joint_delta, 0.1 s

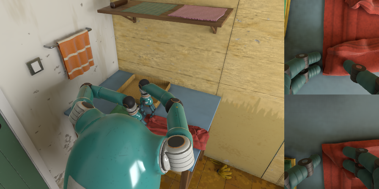R joints 107 3 -72 47 -101 93 -30, 501 131 806, -5 -11 -99, 12 -99 11, 34, tips 0 -26 146, 12 25 147, -12 25 147. L joints 76 62 -63 138 -118 85 8, 368 120 806, 19 -13 -97, 9 -98 15, 35, tips 0 27 146, 12 -25 147, -12 -25 147. Torso joints 414. Base. Camera -355 -358 1718, 68 42 -60, 50 -87 -4

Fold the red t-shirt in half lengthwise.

R498500499500499497500499t500500500i500499500m500499500 L498501499498497497498499t500500500i500500500m500501500 B500500500
